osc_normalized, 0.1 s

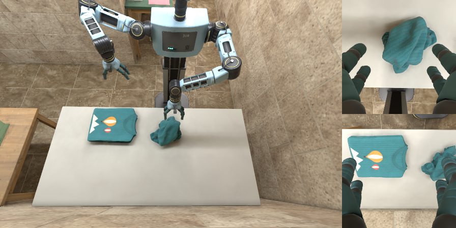R 302 -366 468, 0 0 -100, 0 100 0, 112, tips 19 -66 131, 19 66 131, -19 66 131, -19 -66 131. L 490 -28 301, 37 0 -93, 0 -100 0, 89, tips 19 53 131, 19 -52 131, -19 -52 131, -19 52 131. Base. Camera 884 -81 1226, -40 4 -91, 1 100 3

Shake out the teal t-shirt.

[0.000, 0.000, 0.000, 0.000, 0.000, 0.000, -1.00, 0.000, 0.000, 0.000, 0.000, 0.000, 0.000, 0.000, 0.000, 0.000, 0.000, 0.000, 0.000, -0.003, -0.002, -0.012, 0.003, -0.004, 0.000, -0.60, 0.000, 0.000, 0.000, 0.000, 0.000, 0.000, 0.000, 0.000, 0.000, 0.000, 0.000, 0.000, 0.000, 0.000, 0.000]
